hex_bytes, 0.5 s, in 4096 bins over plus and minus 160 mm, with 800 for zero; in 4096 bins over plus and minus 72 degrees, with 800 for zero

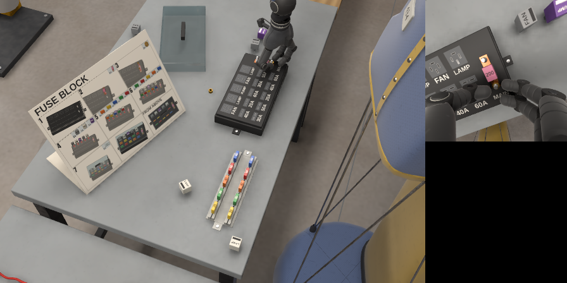R 209 1198 1173, 0 100 0, 74 0 67, 16, tips 0 -20 158, 15 19 160, -15 18 160. Base. Camera 1251, 0 81 58, 100 0 0

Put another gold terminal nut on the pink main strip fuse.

8117DC69D803800838E0E8007F07FA8008008008008167FE800800800
